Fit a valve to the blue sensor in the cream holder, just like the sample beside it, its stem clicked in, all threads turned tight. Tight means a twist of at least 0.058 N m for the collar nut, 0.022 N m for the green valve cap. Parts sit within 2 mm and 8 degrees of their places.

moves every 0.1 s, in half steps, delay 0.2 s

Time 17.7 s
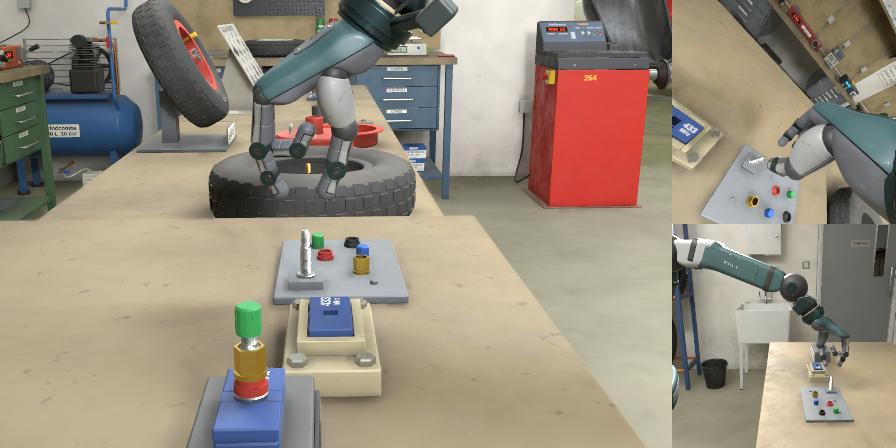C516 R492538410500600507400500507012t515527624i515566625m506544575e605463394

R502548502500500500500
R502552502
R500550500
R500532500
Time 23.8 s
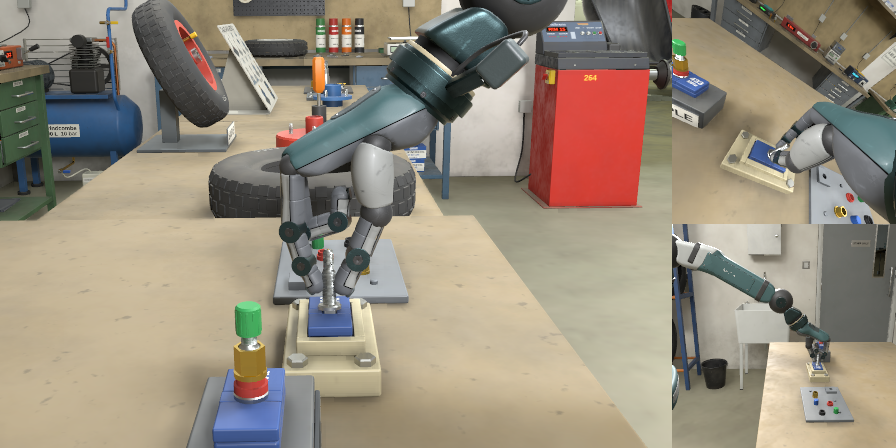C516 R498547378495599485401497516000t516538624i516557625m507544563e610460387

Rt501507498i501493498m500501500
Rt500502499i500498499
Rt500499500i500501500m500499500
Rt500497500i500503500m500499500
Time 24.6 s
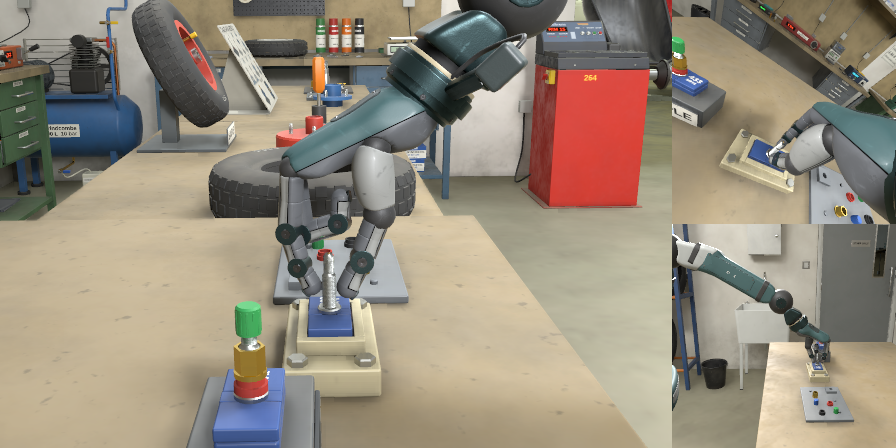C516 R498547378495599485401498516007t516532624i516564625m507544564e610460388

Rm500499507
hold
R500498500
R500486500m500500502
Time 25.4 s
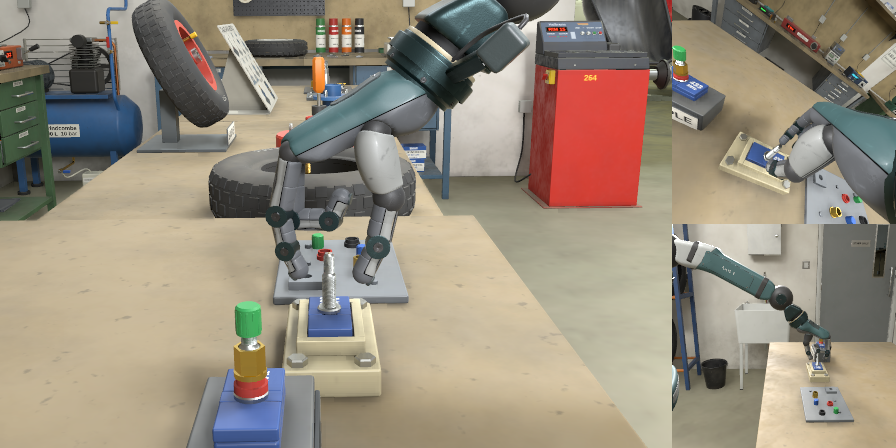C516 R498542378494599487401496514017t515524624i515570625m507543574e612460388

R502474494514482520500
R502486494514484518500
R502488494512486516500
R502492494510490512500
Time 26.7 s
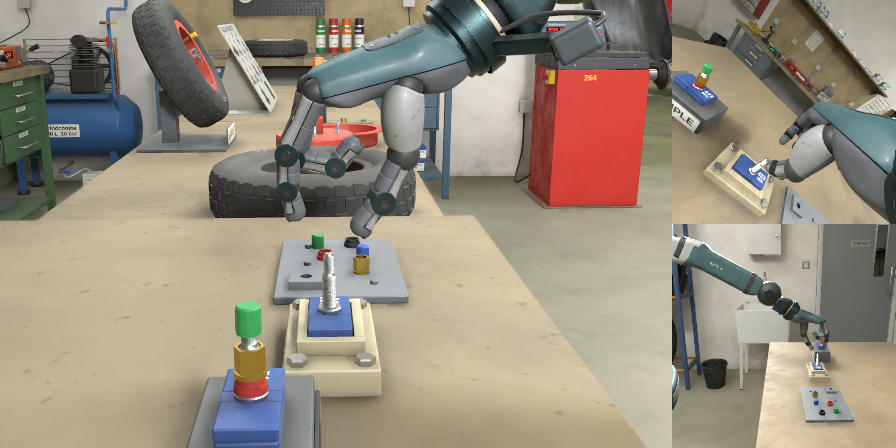C516 R498534376475597499403475494018t518524624i515572625m507543575e620457387

Rt537560461i510560474m496598530
Rt503561454i509539478m500599496
Rt489541469i508515488
Ri504507492
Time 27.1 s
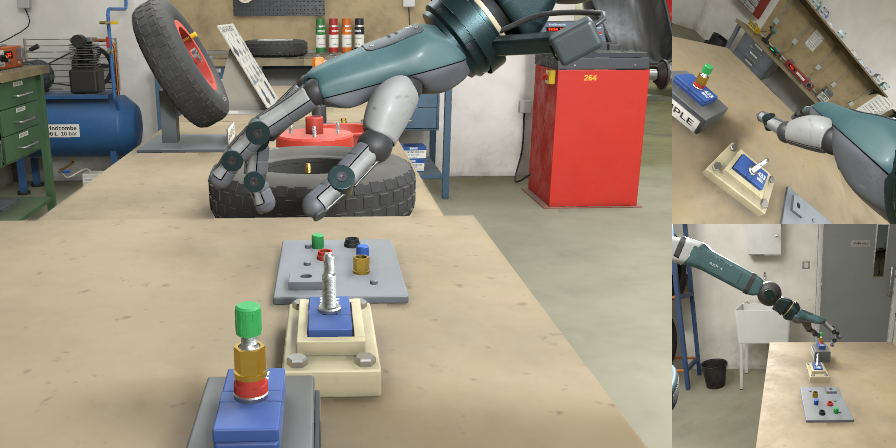C516 R498534377475597499403475494035t571583590i523636605m502631619e620457387

Rt493506497m501506494
R498504498500500502500t496501501i501504496m500502498
R490520494500500508500t498501500
R480540490498498514500
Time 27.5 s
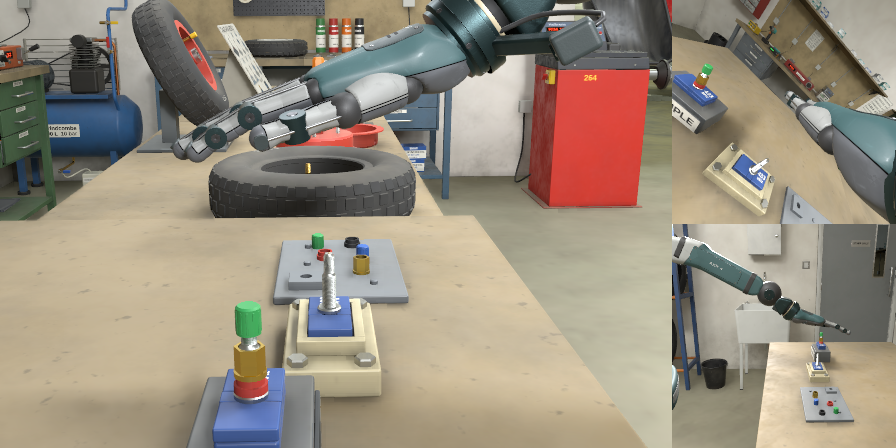C516 R498535376475597499403475494030t557603575i526643597m505654602e620457387

R468564486498498522500
R460582482498496528500t501500500
R464592482498498526500
R474590486498498520500
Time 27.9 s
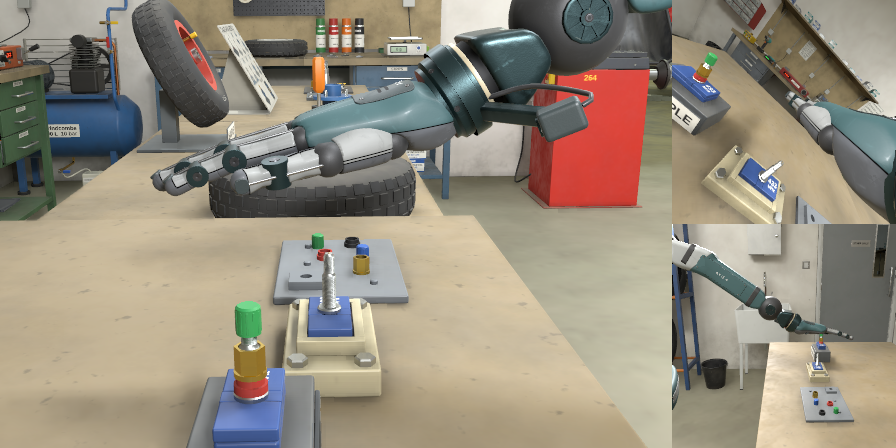C516 R491546374461592497408461493030t556604574i526644597m504654602e611460386

R486564492
R494532496t498501500
R500514500500500502500
R502510500
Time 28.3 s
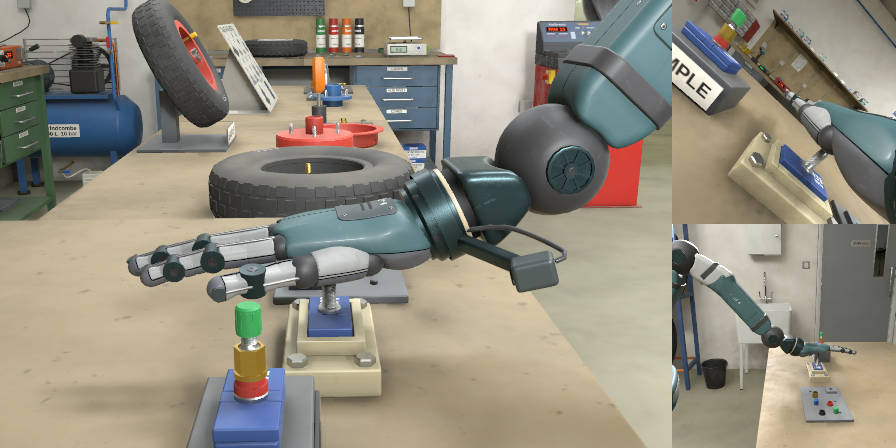C516 R487560372454588496412453493030t557603575i526644597m504654602e600466385

R502512500t501500500
R502516498
R502520498
R500522498t499500500
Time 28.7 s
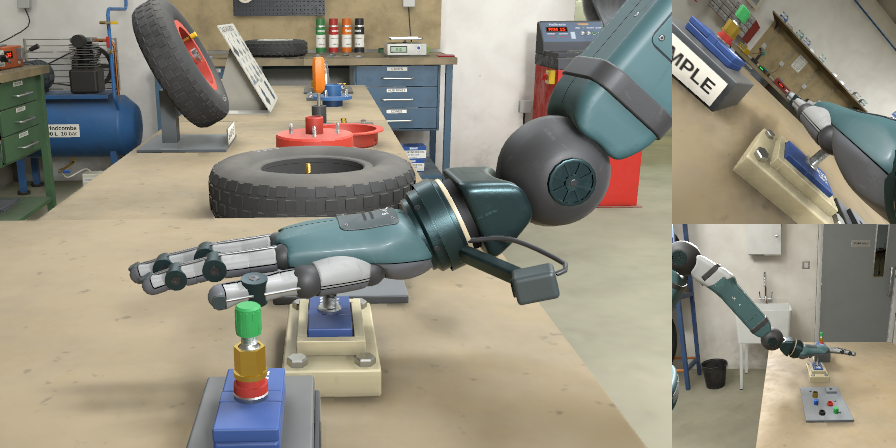C516 R488561372453588496412453492030t557603574i526644597m504654602e599466385

Rt498501500
hold
R500520496t500501500
R500520496498500502500t499500500
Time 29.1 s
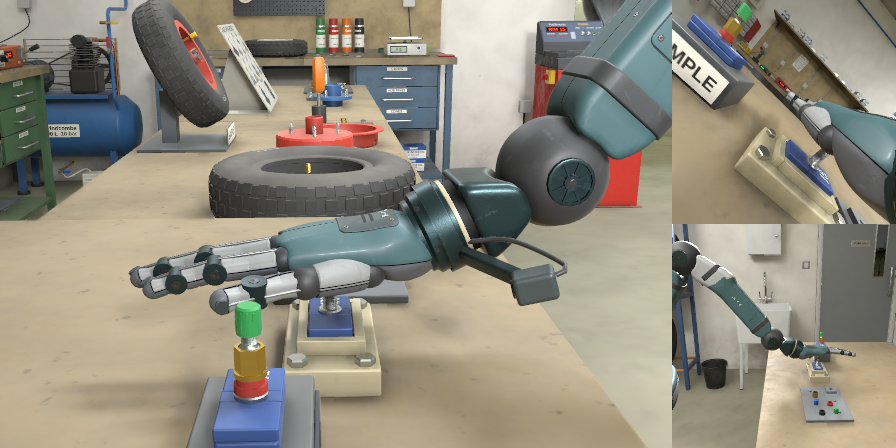C516 R488561372454589497412454492029t556604574i526644597m504654602e599466385

Rt501500500
R500524496
R500528496
R500532498
R500536498t499500500
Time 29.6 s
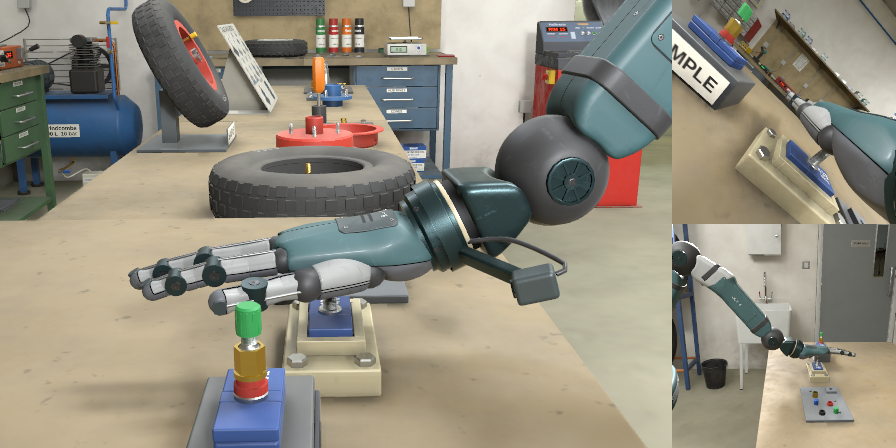C516 R488561371454589496412454492030t556604574i526644597m504654602e599466385

hold
hold
R498530500
R498522500
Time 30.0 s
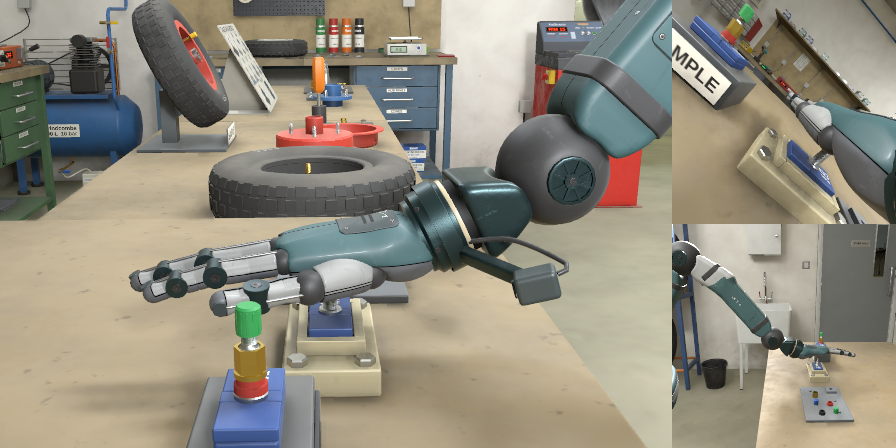C516 R488561371455589496411455492030t555604574i526644597m504654602e599466385

R498514502
R498506502
R496498502
R496490502
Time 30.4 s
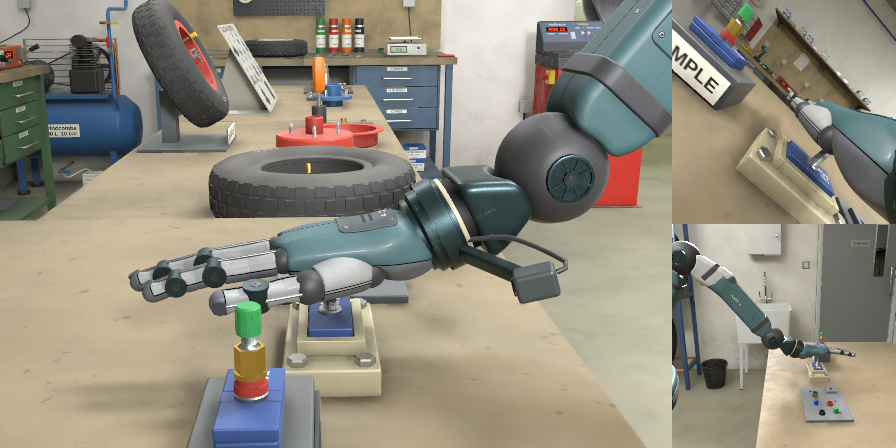C516 R488561371455589496411455492030t555604574i526644597m504654602e600466385

R498482504
R500478504
R500482502
R500488500
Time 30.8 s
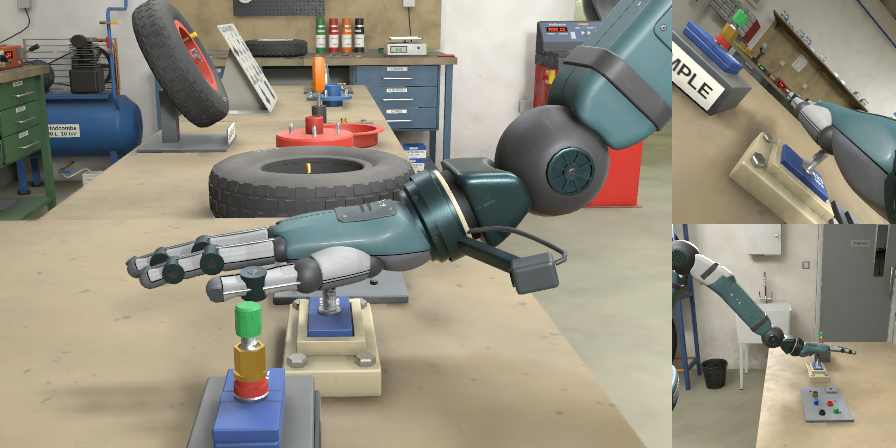C516 R487558372453588496412453493030t555604574i526644597m504654602e601465385

hold
hold
hold
hold
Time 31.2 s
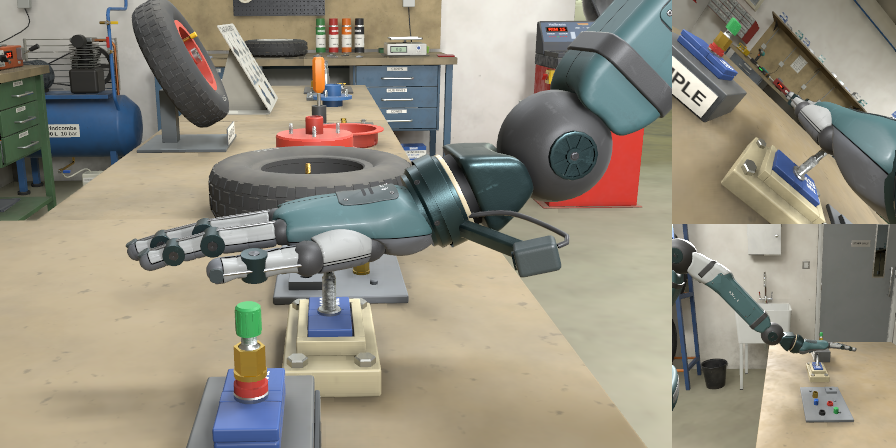C516 R487556372453588496412453493030t555604574i526644597m504654602e602464385

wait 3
R500482500
R502460502500500498500
R510442506500500490500
R520434512502502482500
R528434514502502476500
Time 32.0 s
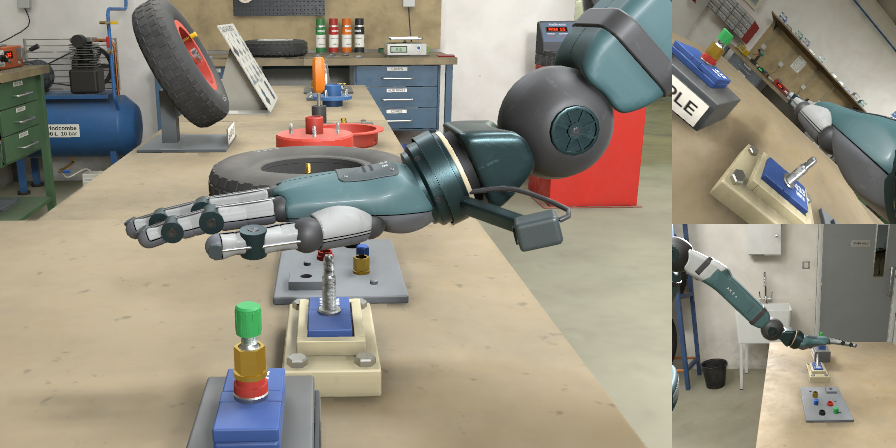C516 R488549372456589496411455493030t555604574i526644597m504654602e607462386

R532440516502502472500
R528450514502502474500
R524458514502502480500
R518470510502502484500
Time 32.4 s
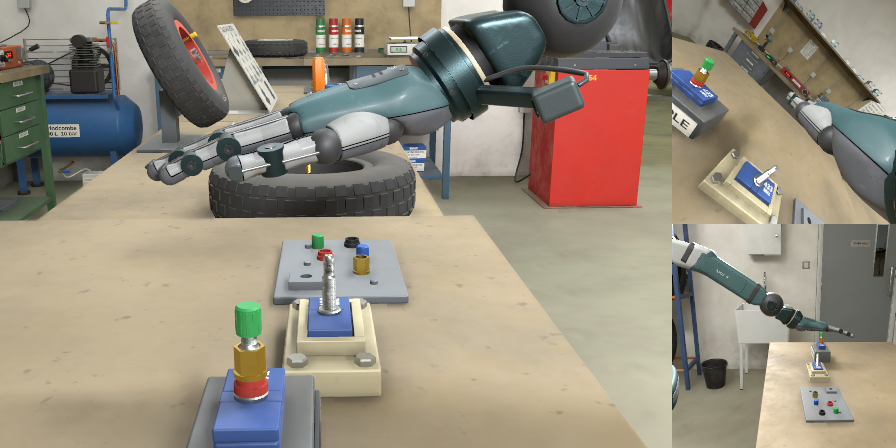C516 R495537375472596498404472494030t555604574i526644597m504654602e617458387

R512480506500502490500
R504490502500500494500
hold
hold
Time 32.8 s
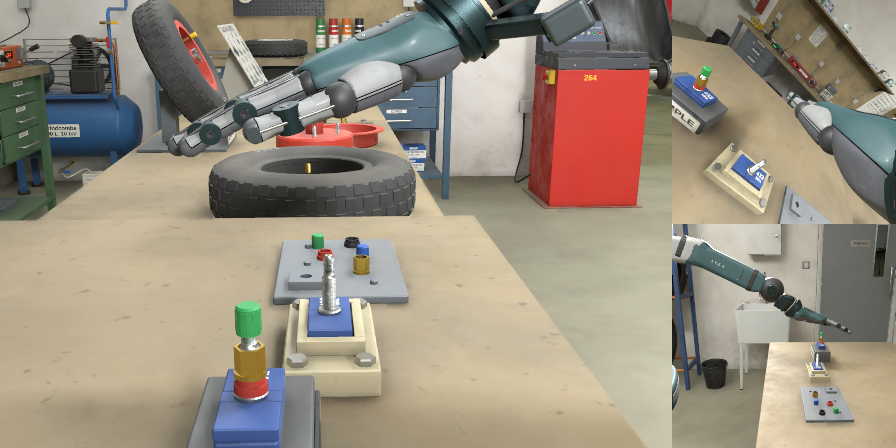C516 R498532376480598499402480494030t555604574i526644597m504654602e620457387

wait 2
Rt511492504i498495505m500493507
Rt523467520i494484515m499452524
Rt515437538i491472522m500407508
Rt480414545i491473519m502402468
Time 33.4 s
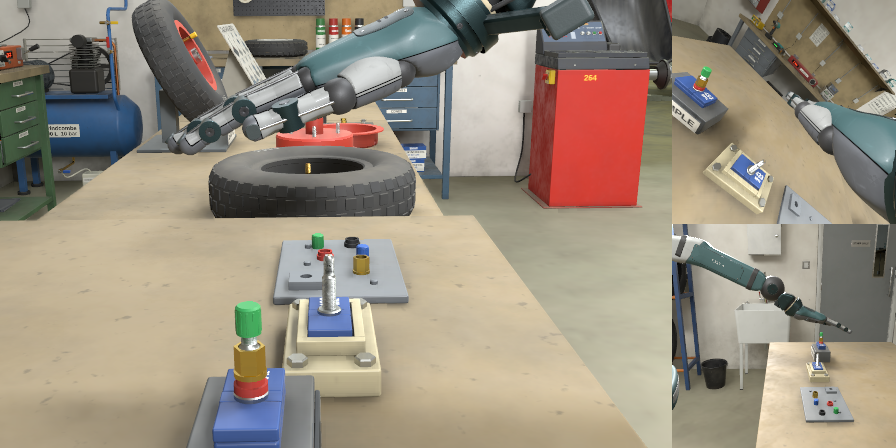C516 R498532376480598499402480494030t560600577i525641600m504649606e619457387

Rt442412531i495476513m502438453
Rt444441514
Rt463468500i499493503
Rt487488497m500499494
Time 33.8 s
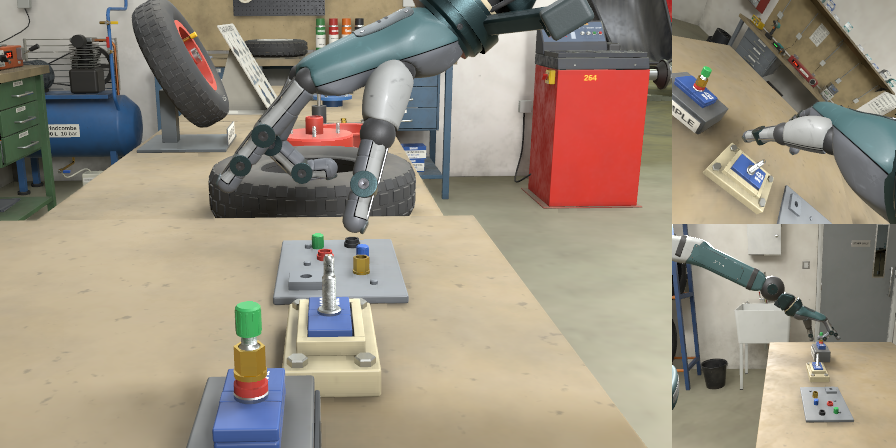C516 R498532376480598499402480494054t540507626i516610622m506545584e619457387

Rt495495498m500500495
hold
Rt499510501i500494502
R500502502500500498500t500517502i500488502
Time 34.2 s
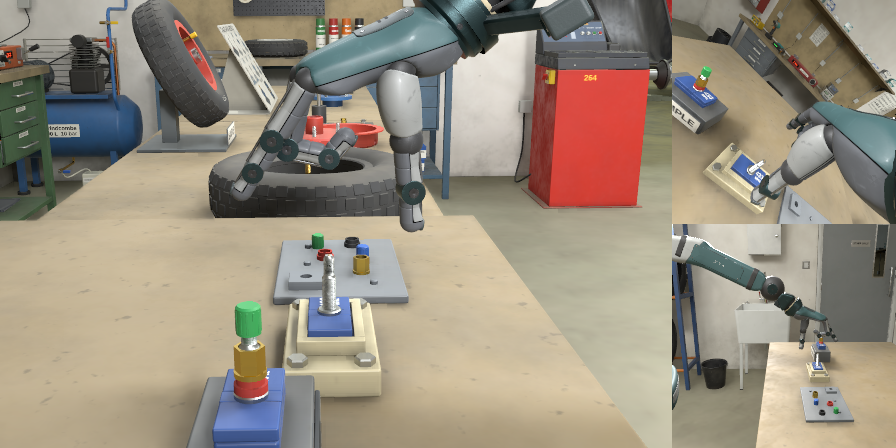C516 R498532376480598499402480494072t516488623i515606624m506544575e619457387

R500504502500500494500t500516501i500488501
R498506500500500490500t500513500i500489500
R496506500500500488500t500512500i500490500
R496508500500500486500t500514500i500488500
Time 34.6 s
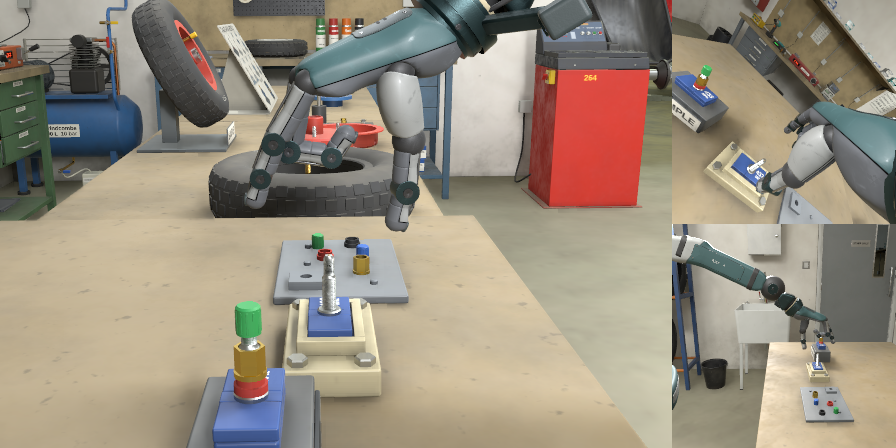C516 R498533377483599499402483494050t516504625i515593626m506544574e618458387

R498508500500500486500t500514500i500489500
R498510500500500488500t500511500i500490500
R498510500502500490500t500509500i500488500
R498510500500500492500t500508500i500488500
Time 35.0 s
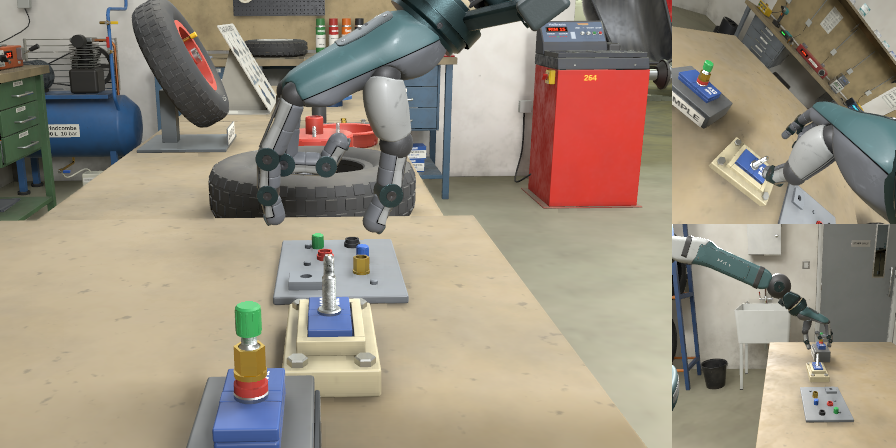C516 R498535377493600499400493495028t515519625i515580626m506544574e614459387

R498512500500500494500t500500499i500497499
R498512500t501510498i501489498m501500498
R500510500500500498500t500502499i500495499m501500500
R500510500500500498500t500512497i501486497m500500498
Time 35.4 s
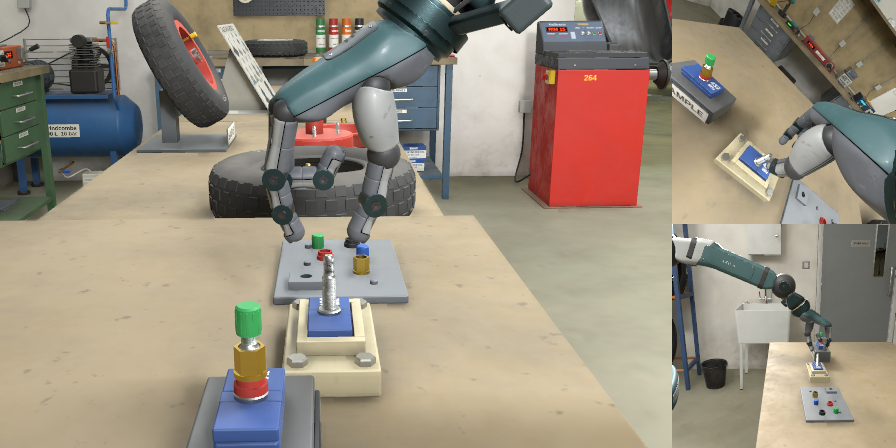C516 R498537377498600500400498495016t515526624i515570625m506544574e612460387

R500510500t499499501i499500501m500500501
R500510500500500498500t500504499i500497499m499500500
R500510500t500494502i499506502m500500502
R500512500t500497501i500503501m500500501
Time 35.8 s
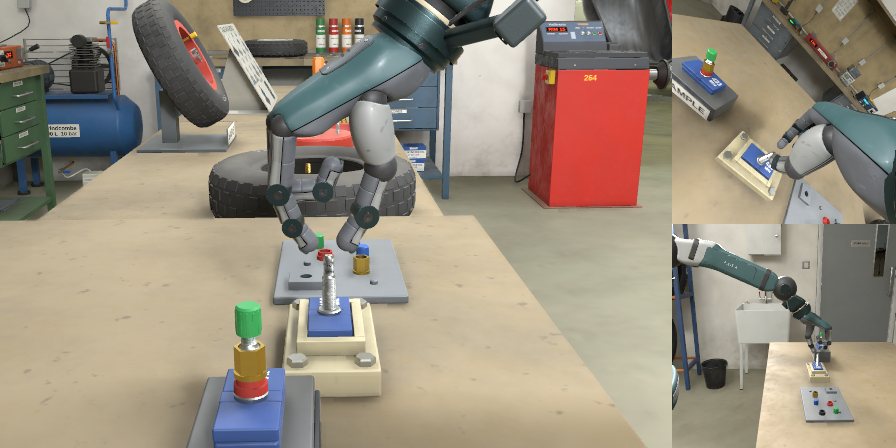C516 R498539377499600500400499495004t515533623i516561624m506544573e611460387

R500512500
R500510500i500501500
R500510500t500499500
R500510500
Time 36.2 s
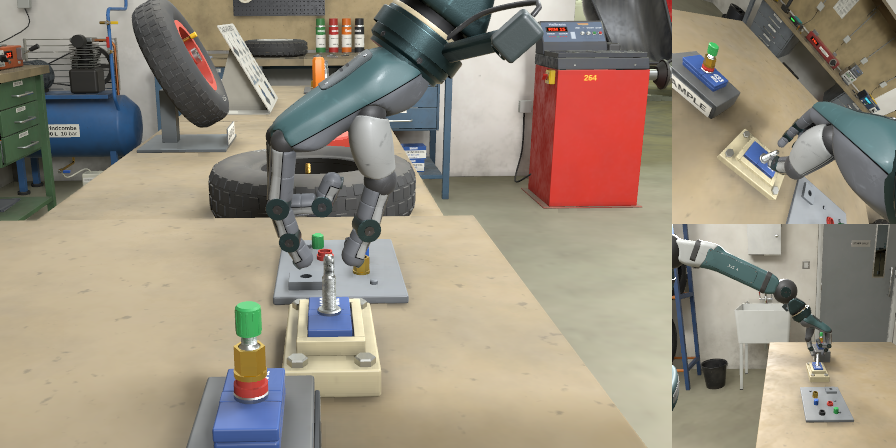C516 R498542377500600500400500495009t515530624i516564625m506544574e610461387

R500510500
R500510500
R500510500
R500508500
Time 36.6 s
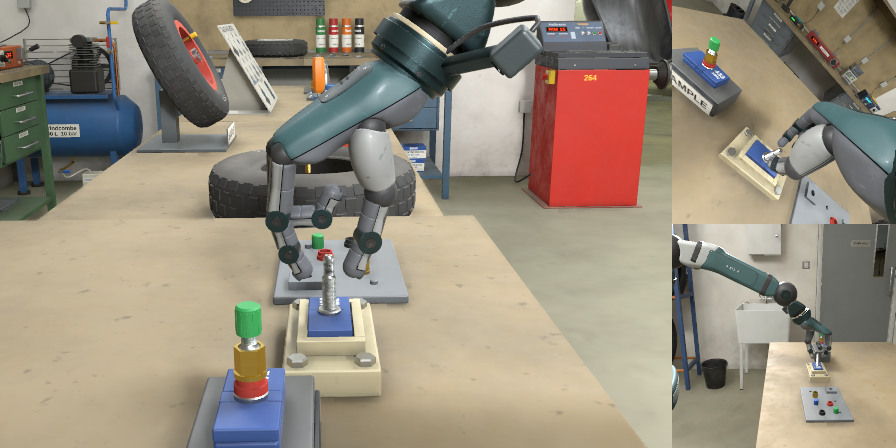C516 R498544376500600500400500495010t515529624i516565625m506544574e609461387

R500508500
R500506500
R500504500
hold
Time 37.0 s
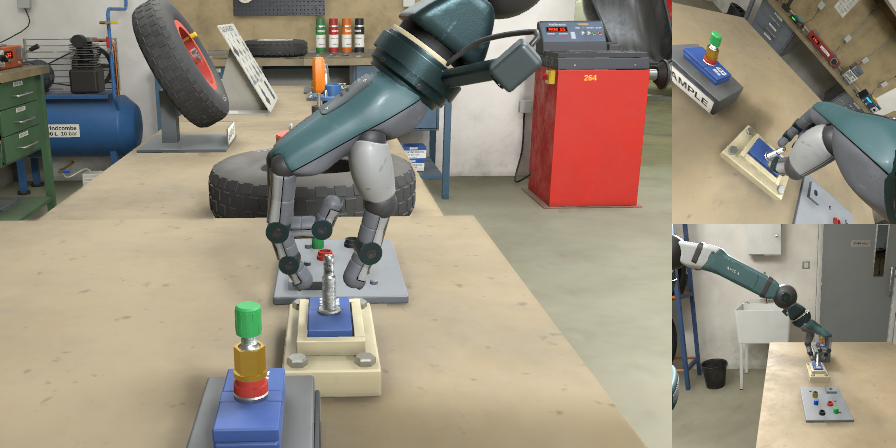C516 R498546376500600500400500495010t515529624i516565625m506544574e609461387

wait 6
Rt500504500i500497500
hold
Rt500504500i500496500
Rt500504500i500496500
